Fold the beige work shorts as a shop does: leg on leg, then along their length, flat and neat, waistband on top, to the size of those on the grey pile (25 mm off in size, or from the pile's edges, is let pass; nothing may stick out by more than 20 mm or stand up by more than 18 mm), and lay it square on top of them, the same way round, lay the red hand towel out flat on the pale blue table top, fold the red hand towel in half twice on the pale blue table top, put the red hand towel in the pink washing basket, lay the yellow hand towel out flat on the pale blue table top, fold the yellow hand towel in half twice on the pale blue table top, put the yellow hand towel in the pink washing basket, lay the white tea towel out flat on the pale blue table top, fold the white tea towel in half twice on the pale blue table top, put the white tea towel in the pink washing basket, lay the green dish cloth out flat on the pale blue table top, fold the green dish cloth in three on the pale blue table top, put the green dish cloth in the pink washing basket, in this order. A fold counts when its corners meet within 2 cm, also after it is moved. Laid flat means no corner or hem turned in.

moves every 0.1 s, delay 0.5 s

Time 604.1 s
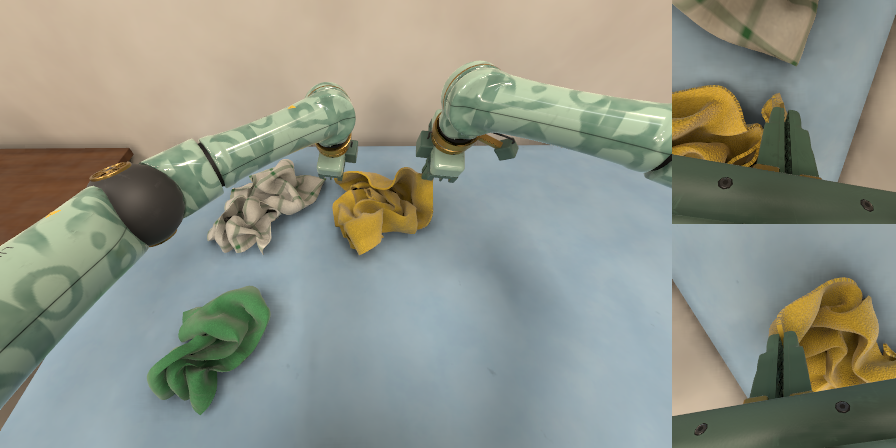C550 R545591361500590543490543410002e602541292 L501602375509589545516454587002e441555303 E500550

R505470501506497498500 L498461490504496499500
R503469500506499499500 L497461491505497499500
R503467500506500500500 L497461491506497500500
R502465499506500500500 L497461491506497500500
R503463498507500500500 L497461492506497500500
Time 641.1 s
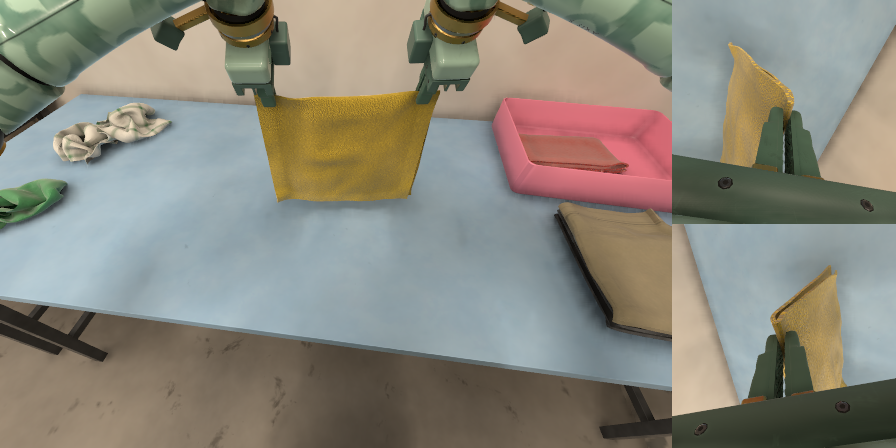C550 R532553361499589546503546411004e591526298 L473555358498588547497453588004e414530301 E500550

B488458552
B489463545
B491471536
B493479525
B496488515
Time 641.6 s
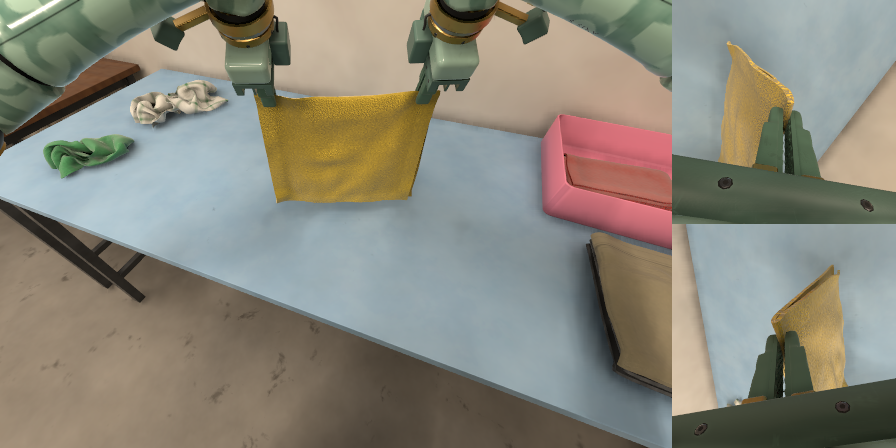C550 R532553361499589546503547412004e591526298 L473555358498588547497453588004e414530301 E500550

hold
hold
hold
hold
hold
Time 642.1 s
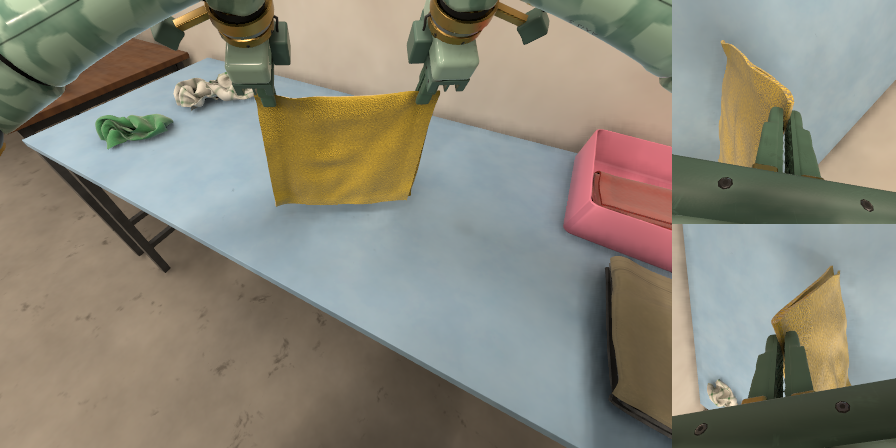C550 R532553361499589547503547412004e590526297 L473555358498588547497453588004e413530301 E500550

hold
hold
R494499503502497500500 L494499496502497500500
R487499507503493501500 L488499492504493501500
R478499510505489502500 L481499488505489501500
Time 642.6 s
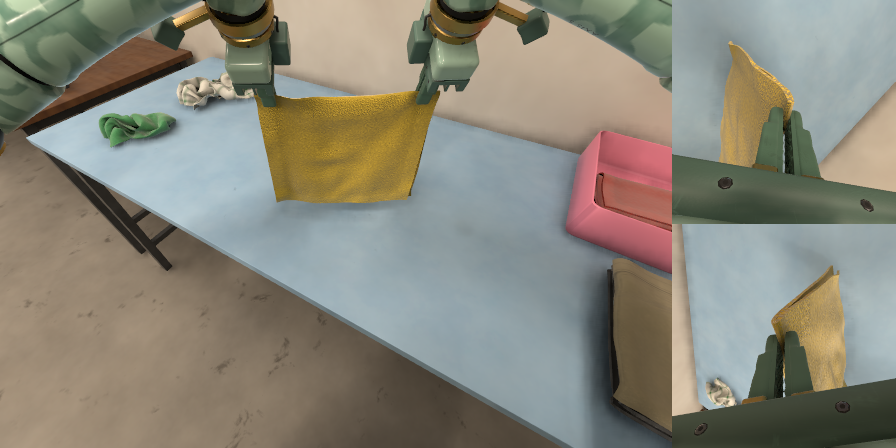C550 R532553361499589546503547412004e591526298 L473555358498588547497453588004e414530301 E500550

R472499513507486502500 L476498486506486502500
R469500514508484502500 L475498485507485502500
R468499514508484502500 L476498485508485502500
R468499514509484503500 L477498485508484502500
R468499514509484503500 L478498485507484502500
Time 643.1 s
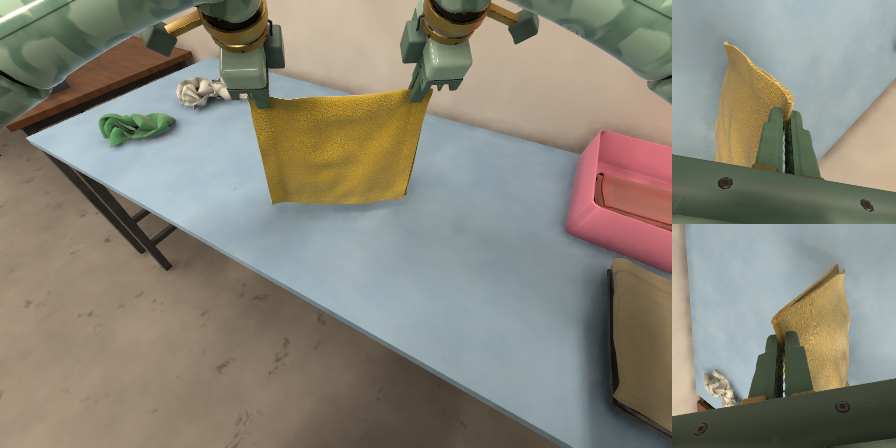C550 R527553364493587550510550414004e588529299 L469555356493586551490449585004e409529299 E500550

R468500513508484503500 L480499486507485503500
R467500513507484503500 L482499486506485503500
R466500512506485504500 L483500486505485503500
R466501511505485504500 L484500486505484504500
R465501509505485504500 L484501486504485504500
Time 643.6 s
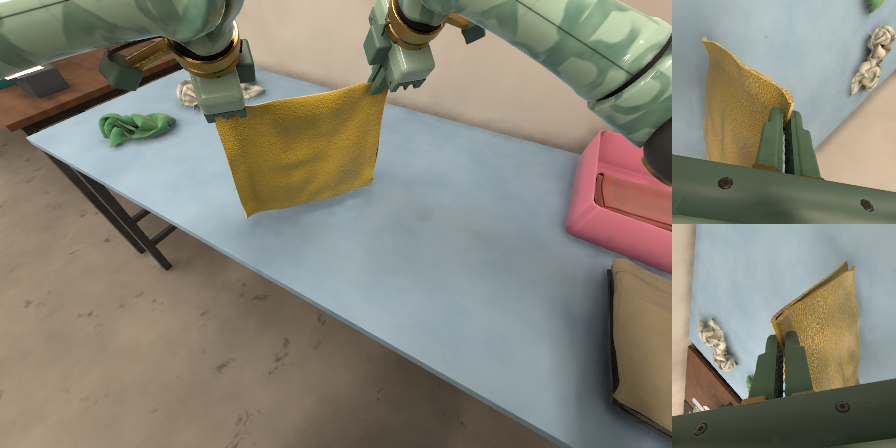C550 R511553372475578557530562428004e580536302 L456554348475578558470437571004e401522294 E500550

R465503509505485505500 L485501486504485504500e506482496
R464503508505485505500 L486503487504485504500
R464503507505484505500 L487503487504485504500
R464503506505484505500 L488503487504485504500
R465503506505485505500 L490504488505485504500
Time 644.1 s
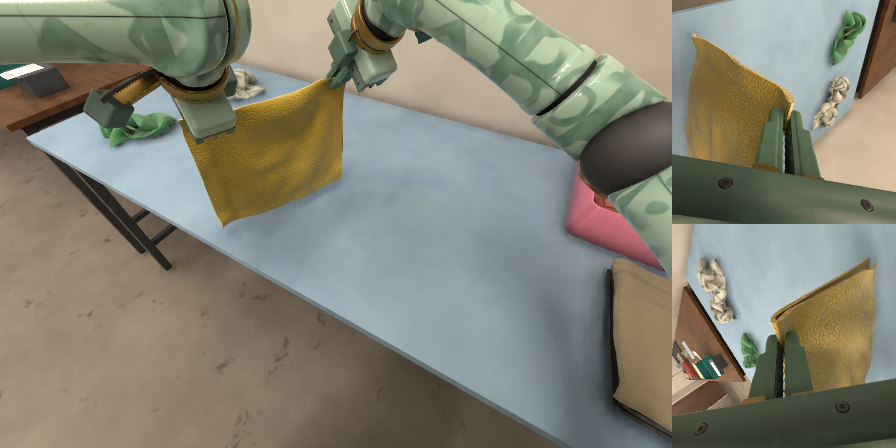C550 R493554378455570555544571445004e569541305 L447555341454569555457428555004e402511291 E500550

R470503505504488504500 L493503490504488503500
R478502503503492503500 L495502493502491502500
R489500501502496501500 L497501496501495501500
hold
R500499499
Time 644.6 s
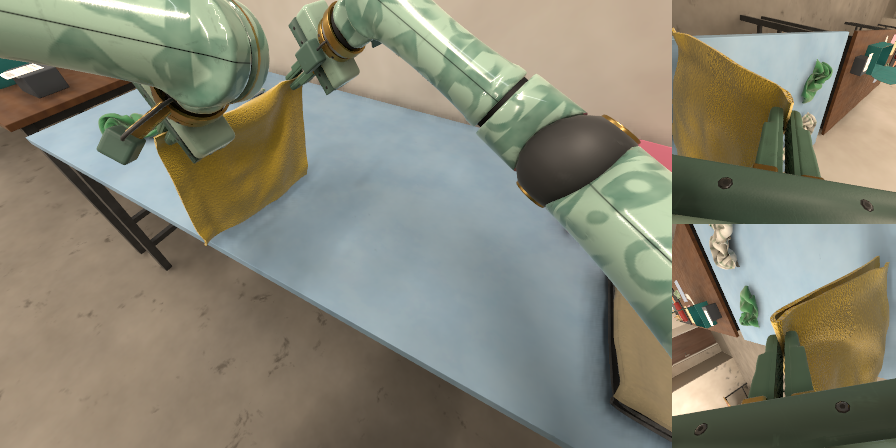C550 R474556383435561545550579464004e554544305 L439557335435561545450421536004e408501289 E500550

hold
L500499499
hold
hold
hold
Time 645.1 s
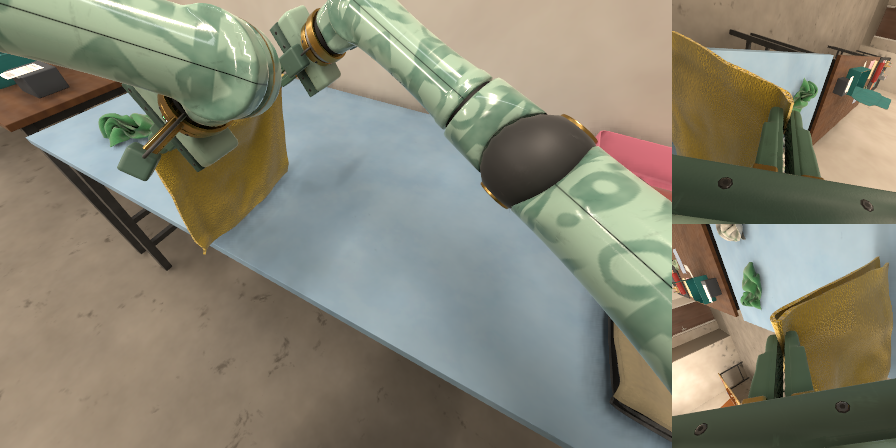C550 R468556384431559542551581470004e547544304 L438558333431559541449419530004e412499289 E500550

hold
hold
hold
hold
hold
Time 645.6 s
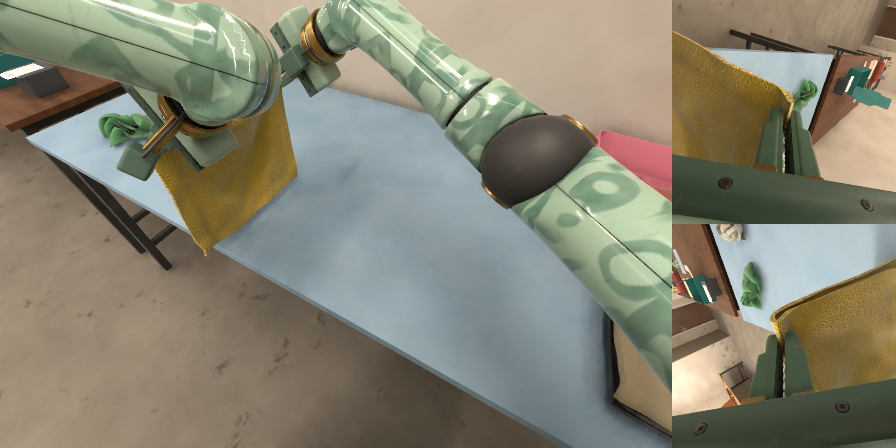C550 R468556384431559542551581470004e547544304 L438558333431559541449419530004e412499289 E500550

hold
hold
hold
hold
hold
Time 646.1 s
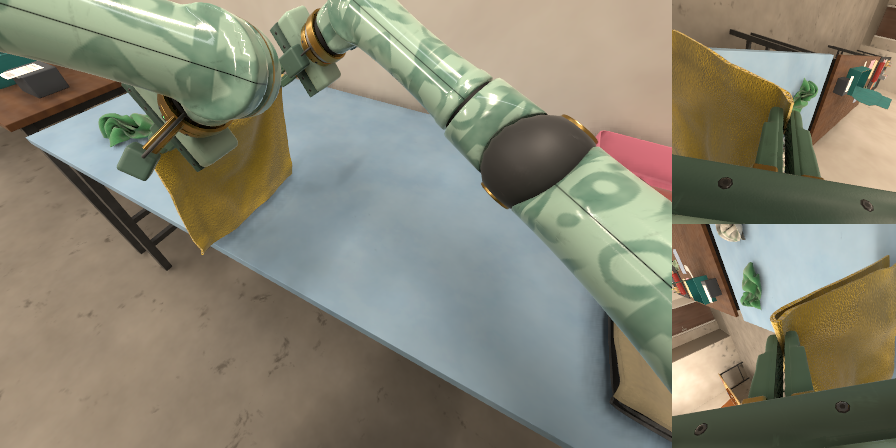C550 R468556384431559542551581470004e547544304 L438558333431559541449419530004e411499289 E500550

hold
hold
hold
hold
hold
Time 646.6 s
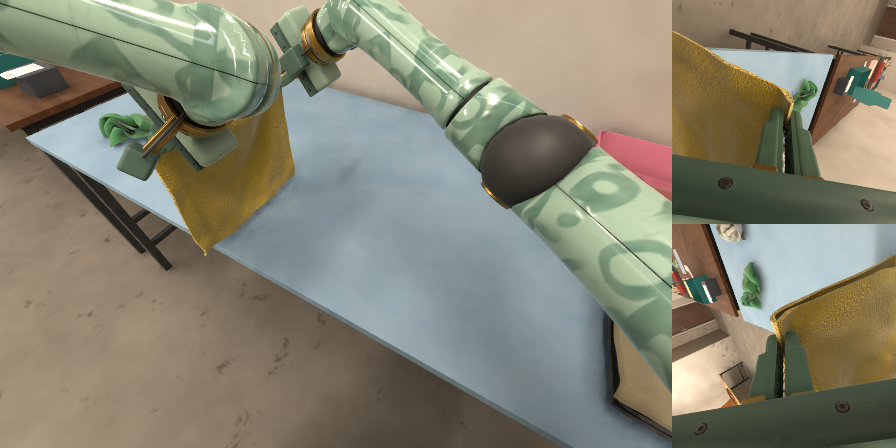C550 R468556384431559542551581470004e547544304 L438558333431559541449419530004e411499289 E500550

hold
hold
hold
hold
hold
